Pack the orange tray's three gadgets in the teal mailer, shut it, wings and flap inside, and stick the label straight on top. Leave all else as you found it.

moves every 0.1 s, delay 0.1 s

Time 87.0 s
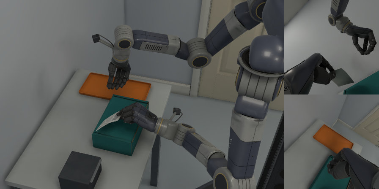C541 R467738533471585456514549586000t514539624i522548625m504549625r487551622l472553609e551707545 L481738495412542524541591489000t515459624i517450625m506455563r490457556l478458551e565720409

L516505539500501502500e509512537
L513511532e515510535
L509518518e515506526
L506522506e510503516
L504521499
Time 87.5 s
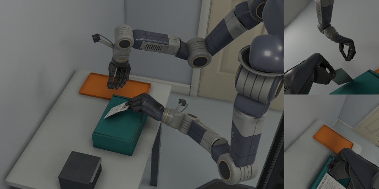C541 R467738533471585456514550586000t514539624i522548625m504549625r487551622l472553609e551707545 L486745509412541524539591489000t515459624i517450625m506455563r490457555l478458551e571724425

L505518497
L505516498
L505514498
L504508499
hold
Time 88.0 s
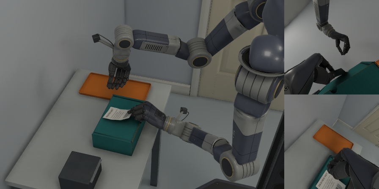C541 R467738533471585456514550586000t514539624i522548625m504549625r487551622l472553609e551707545 L488753508412541525539591488000t515459624i517450625m506455563r490457555l478458551e572724427

hold
Ri500502500
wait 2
L501500499
L500499498
hold
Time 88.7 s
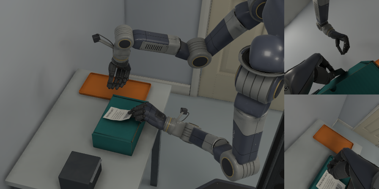C541 R467738533471585456514550586000t514539624i521549625m504549625r487551622l472553609e551707545 L488754508412541525539591488000t515459624i517450625m506455563r490457555l478458551e573724428

hold
Lt506481492
hold
R499503496
R496509488
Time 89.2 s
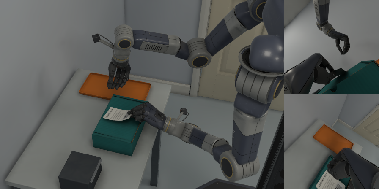C541 R467739532471585456514550586000t514539624i521549625m504549625r487551622l472553609e551707544 L488753508412541524539591488000t515459624i517450625m506455563r490457555l478458551e572724427

R492515479
R489520472501500500500
R489523471
R490523474
R493521482
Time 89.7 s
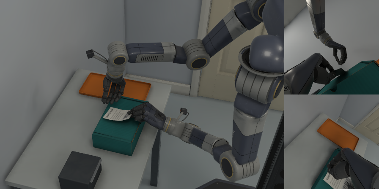C541 R461750519471585457514549586000t514539624i521549625m504549625r487551622l472553609e547704537 L488753508412541524539591489000t515459624i517450625m506455563r490457555l478458551e572724427

R497518491
R501515497
R502514500
R501510501
hold
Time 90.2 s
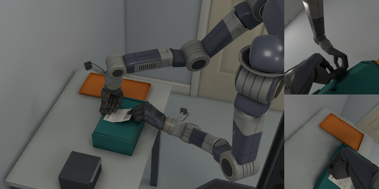C541 R460757516471585457514549586000t514539624i521548625m504547623r488547620l472553609e547703535 L488753508412541524539591488000t516459624i517450625m506455563r490457555l478458551e572724427

L501500500
R501505499
hold
R501506499 Lt503490496i502510496
R501507499 L501499500t501500500i500501500
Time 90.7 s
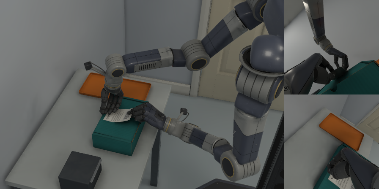C541 R460757517471585457514549586000t514539624i521548625m504546623r488547620l472553609e547703535 L488753508412541524539591489000t516459624i517449625m506455563r490457555l478458551e573724428

L501498500t500502500i500499500
Lt500503500i499498500
L502498500t500503500i499493501
L504499499t500507499i499490499m500501503r500501502l500501501
L506500498t499507500i498487500m500501507r500502506l501503503
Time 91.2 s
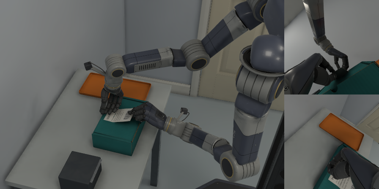C541 R460757517471585457514548586000t514539624i521548625m504546623r488547620l472553609e547703535 L489753508412541524539591489000t516466624i517446626m506455564r490457556l478458551e572724426

L507500498t499507500i499492499m500502507r500501504l500501504
L508499497t499504500m500502504r500503504l500501503
L510499497m500501504r500501505l501501505
L511500497m500500502
L512500497m500500502r500499503l501500504
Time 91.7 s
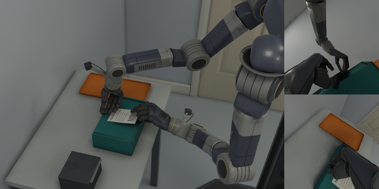C541 R460757517471585457514548586000t514539624i521548625m504546623r488547620l472553609e547703535 L494753507412540525539591489010t515473624i516438625m506457572r490460564l479461558e568723423

L509500497m500499502r500500502
L504500498t500499500r500500501
hold
hold
Lt500499500
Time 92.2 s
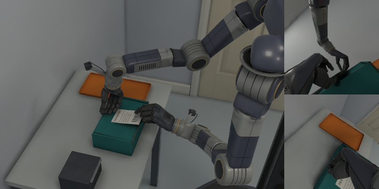C541 R460757517471585457514548586000t514539624i521548625m504546623r488547620l472553609e547703535 L496753506412541525539591489010t515472624i516438625m506456574r490460566l479461560e566723421

Lt500499501
Lt500499501
L499501500
Ri500501500 Lt500499500
hold
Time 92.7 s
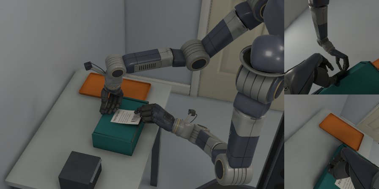C541 R460757517471585457514548586000t514539624i521548625m504546623r488547620l472553609e547703535 L496753506412541524539591488009t515471625i516438625m506456574r490460566l479461560e566723421

hold
R501505498 L500499500t500498499i500505500
R501504498 Le496500500
R501503499 L500498500t500499500i500505500
R501502499m500503502 Lt500501500i501505500
